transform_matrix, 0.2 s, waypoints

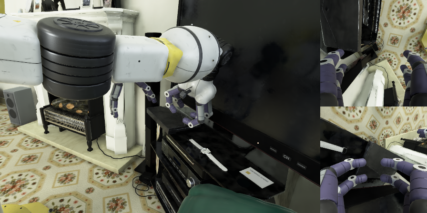R 859 119 79, -17 46 -87, -63 63 46, 43, tips 29 -35 211, 29 34 210, -29 34 210, -29 -35 210. L 643 361 46, 24 -2 -97, -92 -32 -22, 202, tips 29 117 235, 29 -117 235, -29 -117 235, -29 117 235. Camera 617 -678 413, 16 93 -34, 99 -16 3
right matrix: -0.759 -0.628 -0.171 0.859 -0.625 0.628 0.463 0.119 -0.183 0.458 -0.870 0.079; gripper: 0.043; thumb: 0.029 -0.035 0.211; index: 0.029 0.034 0.210; middle: -0.029 0.034 0.210; ring: -0.029 -0.035 0.210
left matrix: 0.310 -0.921 0.237 0.643 -0.946 -0.323 -0.016 0.361 0.091 -0.219 -0.971 0.046; gripper: 0.202; thumb: 0.029 0.117 0.235; index: 0.029 -0.117 0.235; middle: -0.029 -0.117 0.235; ring: -0.029 0.117 0.235

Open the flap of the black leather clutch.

right matrix: -0.758 -0.629 -0.174 0.859 -0.627 0.628 0.461 0.119 -0.181 0.459 -0.870 0.080; thumb: 0.029 -0.034 0.211; index: 0.029 0.035 0.210; middle: -0.029 0.035 0.210
left matrix: 0.300 -0.919 0.257 0.630 -0.951 -0.310 0.002 0.375 0.078 -0.245 -0.966 0.041
